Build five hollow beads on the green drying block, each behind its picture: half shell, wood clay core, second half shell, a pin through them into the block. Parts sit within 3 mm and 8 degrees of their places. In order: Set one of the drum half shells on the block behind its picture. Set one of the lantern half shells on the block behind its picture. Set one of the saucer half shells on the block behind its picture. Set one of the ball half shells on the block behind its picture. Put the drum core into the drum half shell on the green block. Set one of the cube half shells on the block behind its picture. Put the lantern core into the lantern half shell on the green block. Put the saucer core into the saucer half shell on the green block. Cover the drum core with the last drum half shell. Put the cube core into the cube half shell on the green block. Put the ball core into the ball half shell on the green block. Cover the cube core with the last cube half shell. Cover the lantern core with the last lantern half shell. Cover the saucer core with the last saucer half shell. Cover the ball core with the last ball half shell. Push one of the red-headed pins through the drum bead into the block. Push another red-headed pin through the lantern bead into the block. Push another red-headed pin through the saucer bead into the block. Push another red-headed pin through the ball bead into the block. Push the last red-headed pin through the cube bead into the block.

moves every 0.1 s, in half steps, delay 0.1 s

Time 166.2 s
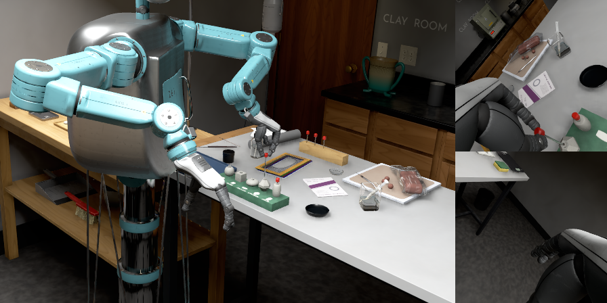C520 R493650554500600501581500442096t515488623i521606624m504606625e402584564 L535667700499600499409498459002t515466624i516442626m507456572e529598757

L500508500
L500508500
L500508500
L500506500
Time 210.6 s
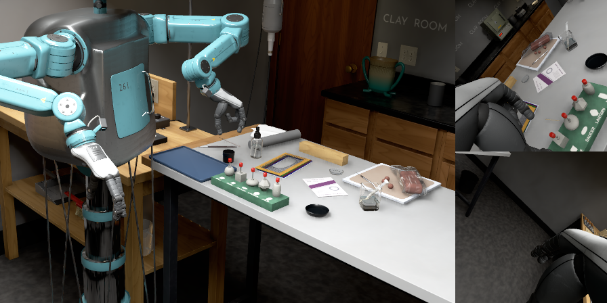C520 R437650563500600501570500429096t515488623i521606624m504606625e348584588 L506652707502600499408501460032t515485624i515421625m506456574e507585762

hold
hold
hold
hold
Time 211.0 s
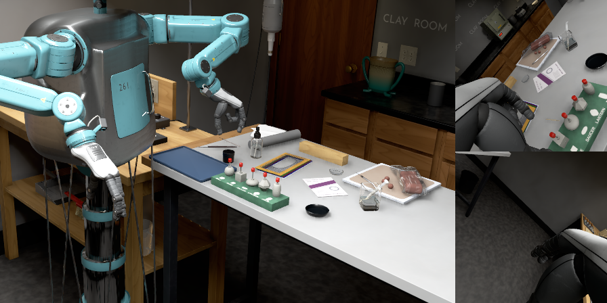C520 R437650563500600501570500429096t515488623i521606624m504606625e348584588 L506652707502600499408501460032t515485624i515421625m506456574e507585762

hold
hold
hold
hold
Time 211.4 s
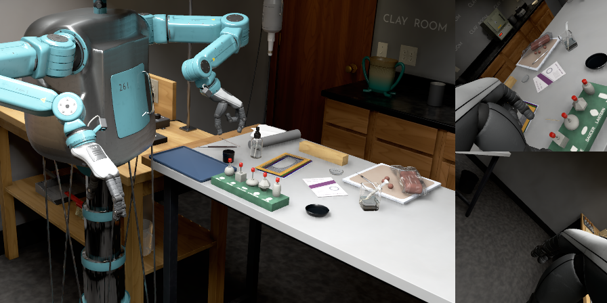C520 R437650563500600501570500429096t515488623i521606624m504606625e348584588 L506652707502600499408501460032t515485624i515421625m506456574e507585762

done
